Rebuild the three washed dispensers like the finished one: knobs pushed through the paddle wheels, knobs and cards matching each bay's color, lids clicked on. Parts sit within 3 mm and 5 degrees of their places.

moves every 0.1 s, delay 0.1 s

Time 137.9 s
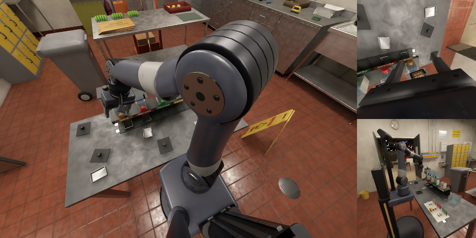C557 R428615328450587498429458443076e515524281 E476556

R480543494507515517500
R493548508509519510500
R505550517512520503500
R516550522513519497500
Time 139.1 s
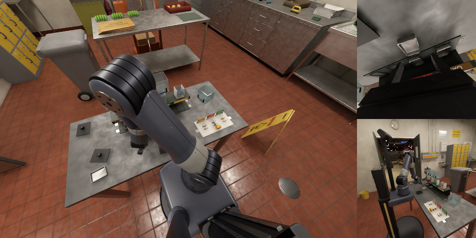C557 R449672340486576563403501477076e471544297 E476556

R503513500
R501506500
hold
hold
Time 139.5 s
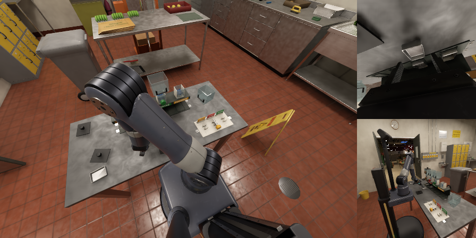C557 R450675340487576563403502477076e468547298 E476556

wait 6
R501499501
hold
hold
hold
R504510500500499500500
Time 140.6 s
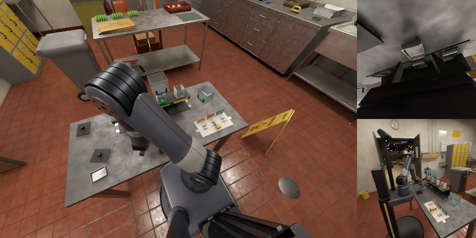C557 R450675340487577563403501477076e468547298 E476556

R506520501500499500491
R504522501
R502518500
R501510500
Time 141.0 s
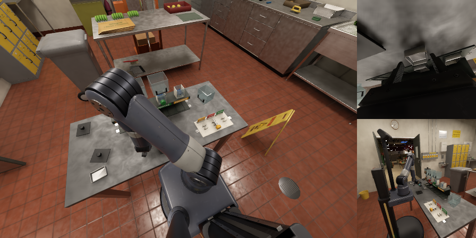C557 R451683340486577563403502477067e461554302 E476556

R501504500
hold
R501499500500500500487
hold
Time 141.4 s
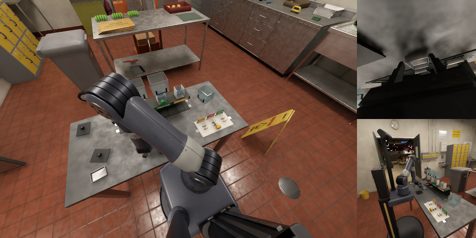C557 R451685340486577563403502477067e460555303 E476556

hold
hold
hold
hold
R501491500
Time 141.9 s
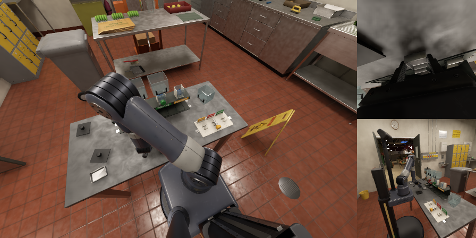C557 R451685340486577563403502477058e460555303 E476556

R503481502500499500500
R511473509500498501500
R521471519501497502500
R530479527502496502500
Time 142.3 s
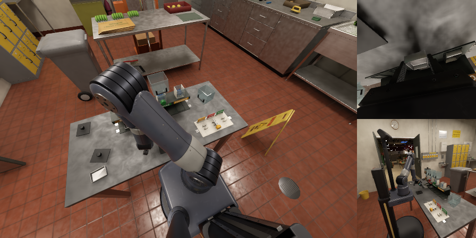C557 R454676343484576562403501474058e467549302 E476556

R537488532502495502500
R540497531502495503500
R542502530502495503500
R541506530501494503500
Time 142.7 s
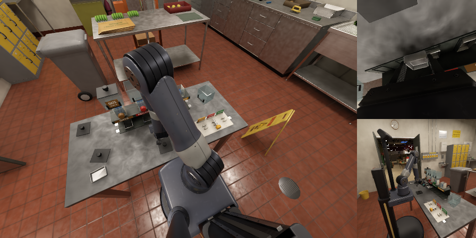C557 R470672355477574563405498468058e483544314 E476556

R537508532501494502500
R522508533501496502500
R505507531501498501500
R495505527
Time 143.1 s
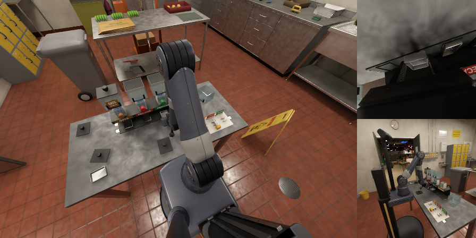C557 R481676370470573562408495461058e499549332 E476556

R491504525
R490503524
R490503521
R492502518
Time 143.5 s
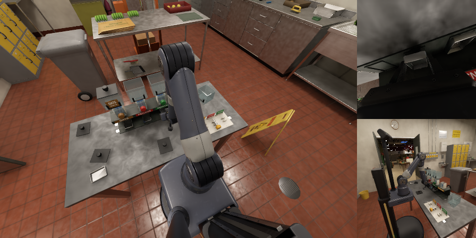C557 R478678380470573562408495461058e499551334 E476556

R494501513
R497500507
hold
hold
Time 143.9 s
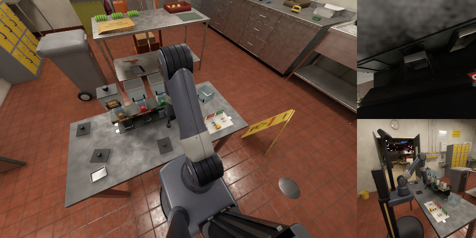C557 R476679385470573562408495461058e498553335 E476556

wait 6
R501500499
hold
hold
hold
R500505499
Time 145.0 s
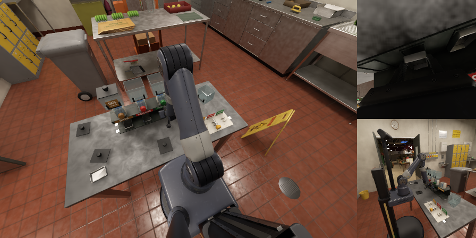C557 R476679385470573562408495461058e498553336 E476556

R500509498501500501500
R501507499
R504503499501500500500
R503501498502500497500
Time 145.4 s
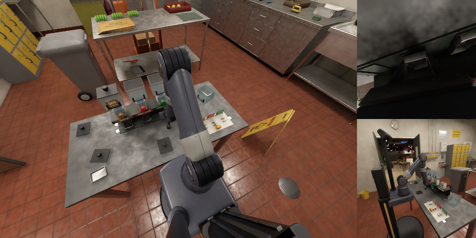C557 R476682384469572562408495461058e497556338 E476556

R502501496502500494500
R502501494
R502500494501500499500
R503500495
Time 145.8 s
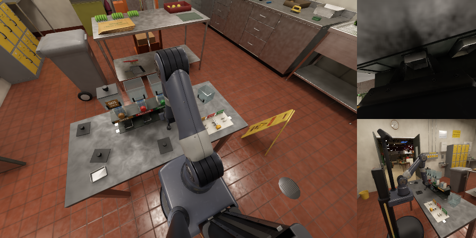C557 R476682383473572564408501460058e495556337 E476556

hold
hold
R501502497495500498500
R500503499491500496512
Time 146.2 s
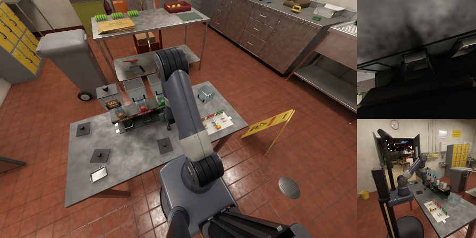C557 R476682383473571565408501461058e495556337 E476556

R500502499493500497500
hold
hold
R501498498
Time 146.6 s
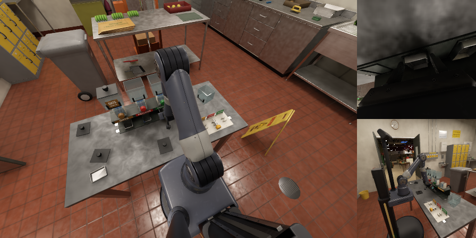C557 R476683383475577559408501460070e495555336 E476556

R504495492
R508490485
R511486478
R514482473500499499483
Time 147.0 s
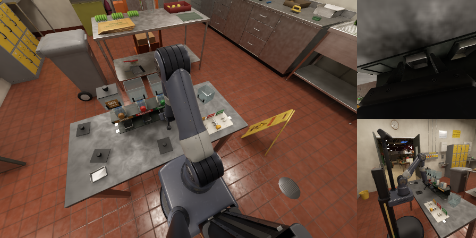C557 R478681380475577559408501460070e496552334 E476556

R521476472499498494500
R531470474499497490500
R542468479497498488500
R552469482494501488500
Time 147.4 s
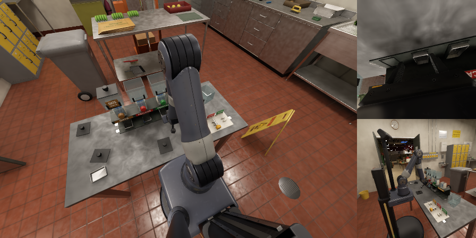C557 R486671368480579557410508458069e503541323 E476556

R557475482490502489500
R557482481487503492500
R552487485489503496500
R547490489491502498500
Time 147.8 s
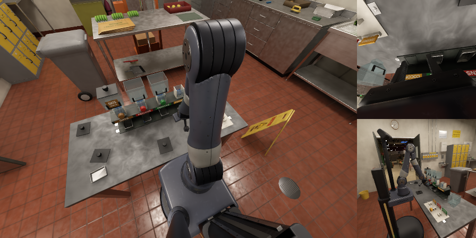C557 R508660360493588546411515458053e517529304 E476556

R547493493493502501500
R551493497495502503500
R555495500498501505500
R558497503501500506500
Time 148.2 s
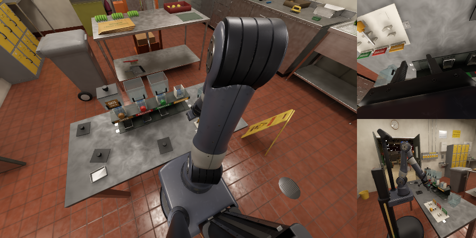C557 R528656356493593537409509459053e526527296 E476556

R561501505504500505500
R563505506506500502500
R560512502507501501500
R557519495507502502500
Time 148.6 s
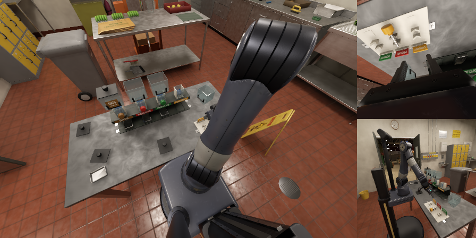C557 R553656357486590541409504459053e539529300 E476556

R541524490505501504500
R520527489503500505500
R505526492501499504500
R500520496
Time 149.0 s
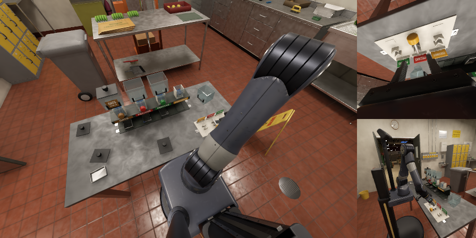C557 R570666353481585549408502461053e558537305 E476556

R500512499
hold
hold
hold
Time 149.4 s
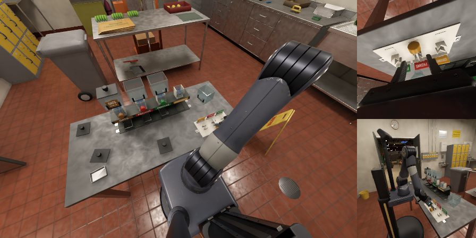C557 R570672352479585549408501460053e563541309 E476556

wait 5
R499500500
R498500500
hold
hold
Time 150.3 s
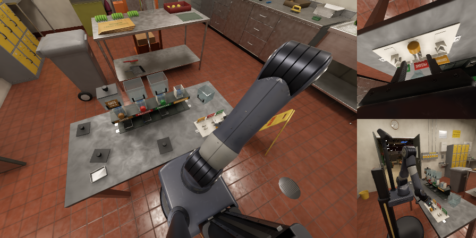C557 R570672352479585548408501460053e563541309 E476556

R500501500
R500507500
R500515500
R500521500
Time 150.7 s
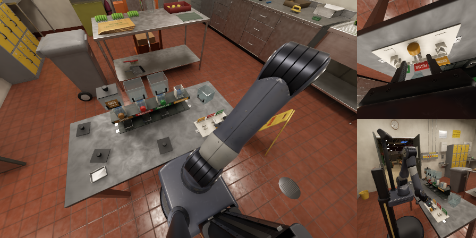C557 R570674353479585548408501460053e564542310 E476556

R500524500500499500491
R500521500
R500514500500500500500
R500507500
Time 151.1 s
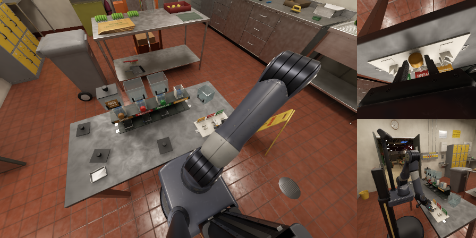C557 R570683353479585548409500459044e571549315 E476556

hold
hold
R500499499500500500487
hold
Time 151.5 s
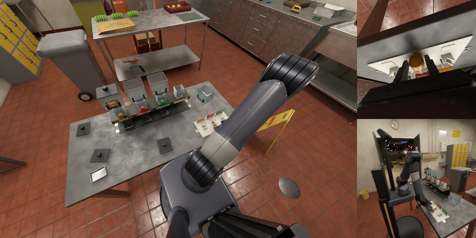C557 R570684353479585548409500459044e572551316 E476556

hold
hold
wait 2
R499490500
R498480501
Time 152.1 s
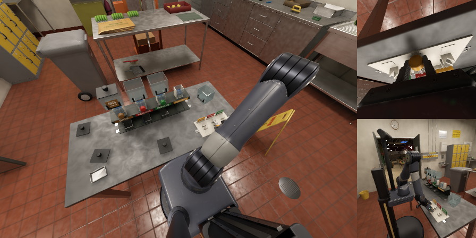C557 R570684352479585548409500459035e572551316 E476556

R491470503499500500500
R481465507498500499500
R466467514496500498500
R454473518495501498500
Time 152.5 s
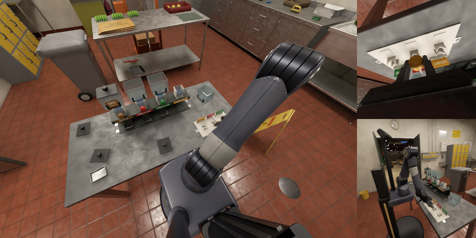C557 R564671355480586546409500460035e556538311 E476556

R449476519495501498500
R451478517495501498500
R457480515495500498500
R461481513495500499500
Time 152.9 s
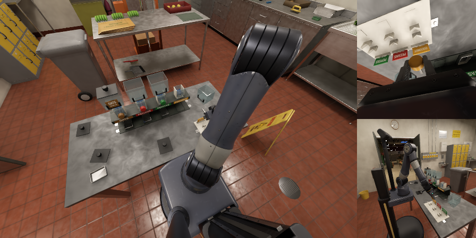C557 R547662362484590540408501460035e540532308 E476556

R463481512496501499500
R463480512496501499500
R461479514496501499500
R460479517495501499500
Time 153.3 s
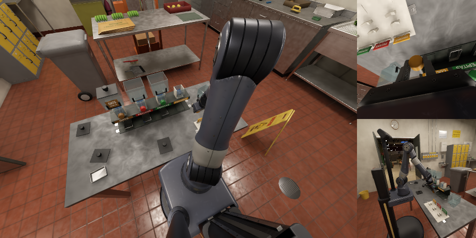C557 R530654368486593534408501460035e529529303 E476556

R465485521496501499500
R473494524
R483500520499501500500
R491502515
